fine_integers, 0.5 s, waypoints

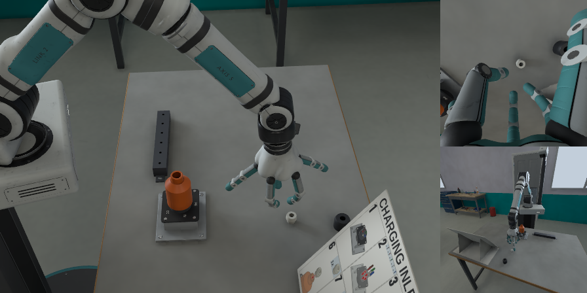R 601 -166 103, 9 -2 -100, -12 -99 1, 40, tips 0 -28 147, 113 -36 129, 16 23 147, -17 23 147, -113 -37 129. Base. Camera 262 -932 1035, 18 70 -69, 96 -28 -3
60058,-16572,10277,31149,-1924,1377,4006,0,-2808,14679,11274,-3610,12911,1635,2251,14665,-1690,2256,14692,-11281,-3656,12911,0,0,0

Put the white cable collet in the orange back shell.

62974,-17652,6912,31432,1016,-11,4055,0,-2801,14682,11224,-3596,12962,1624,2229,14603,-1611,2193,14628,-11317,-3647,12932,-4,11,1
